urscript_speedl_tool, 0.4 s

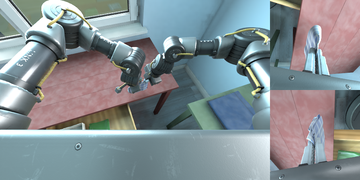R 68 575 380, -28 94 20, 38 30 -88, 4. L -9 575 345, 4 94 34, -37 -30 88, 4. Base. Head 0 61. Camera 1514, 0 88 48, 100 0 0

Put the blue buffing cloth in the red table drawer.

speedl(in_tool([-0.002, 0.000, 0.002, 0.00, 0.00, 0.00]), a=5) # right
rq_move(255) # right
speedl(in_tool([0.004, 0.002, -0.002, 0.00, 0.00, 0.00]), a=5) # left
rq_move(255) # left
set_base([-0.035, -0.004, 0.509])
set_head([0.00, 0.00])
